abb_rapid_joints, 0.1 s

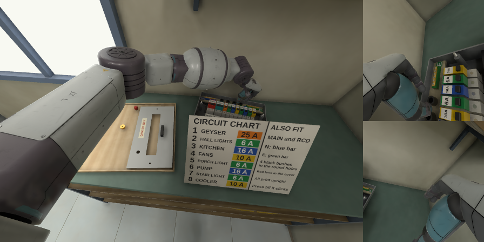R joints 81 112 -42 131 -101 74 -122, 470 -547 409, 0 0 -100, 87 -49 0, 119, tips 21 -14 152, 30 130 154, 6 130 155. L joints 106 1 -100 69 71 -40 4, 790 -311 87, 20 6 -98, -36 93 -2, 15, tips 22 -33 154, 23 -83 155, 8 -55 91. Torso joints 470. Base. Head 3 52. Camera 196 4 624, 62 3 -79, 5 -100 0
T_ROB_R: MoveAbsJ [80.9,111.9,-41.6,131.1,-100.6,73.7,-122.1], vmax, fine, tool0;
T_ROB_R: g_MoveTo 119.0;
T_ROB_R: Set_thumb [21.3,-13.6,151.9];
T_ROB_R: Set_index [29.9,129.6,153.6];
T_ROB_R: Set_middle [5.8,130.3,154.5];
T_ROB_L: MoveAbsJ [105.9,0.7,-99.5,68.7,70.5,-40.5,4.4], vmax, fine, tool0;
T_ROB_L: g_MoveTo 14.9;
T_ROB_L: Set_thumb [21.6,-33.5,153.5];
T_ROB_L: Set_index [23.0,-82.6,154.8];
T_ROB_L: Set_middle [8.5,-55.0,91.5];
Set_torso [470.0];
Set_base [0.0,0.0,0.0];
Set_head [2.9,51.7];

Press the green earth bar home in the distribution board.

T_ROB_R: Set_thumb [21.2,-13.5,151.9];
T_ROB_R: Set_index [30.0,129.5,153.6];
T_ROB_L: MoveAbsJ [106.0,0.8,-99.5,68.9,70.5,-40.6,4.5], vmax, fine, tool0;
T_ROB_L: g_MoveTo 14.8;
T_ROB_L: Set_thumb [21.8,-33.6,153.5];
T_ROB_L: Set_index [22.9,-82.5,154.7];
T_ROB_L: Set_middle [8.2,-54.4,92.4];
Set_base [0.0,0.1,0.0];
